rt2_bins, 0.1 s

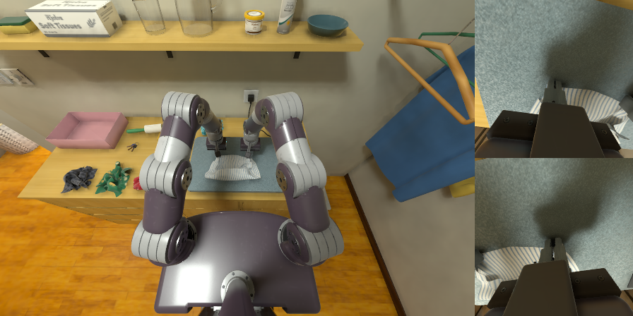R 487 -62 925, 0 0 -100, 0 -100 0, 8. L 493 103 925, 1 0 -100, 0 -100 0, 2. Base. Head 0 57. Camera 11 0 1641, 54 0 -84, 0 -100 0

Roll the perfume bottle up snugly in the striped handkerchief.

0 128 128 128 128 128 128 234 128 128 128 128 128 128 250 128 128 128 128 128
